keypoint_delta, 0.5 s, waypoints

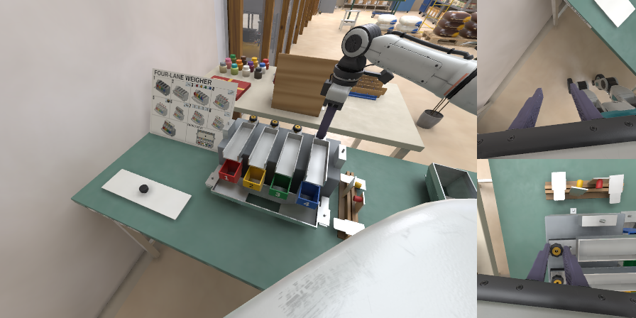R 277 375 483, -1 100 0, -53 -1 -85, 29. L -412 270 -11, 0 100 0, 89 0 46, 61. Base. Head -27 46. Camera 1361, 0 72 69, 100 0 0

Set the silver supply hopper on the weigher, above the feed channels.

R500493500508500511493500489 L500500500 B500500500
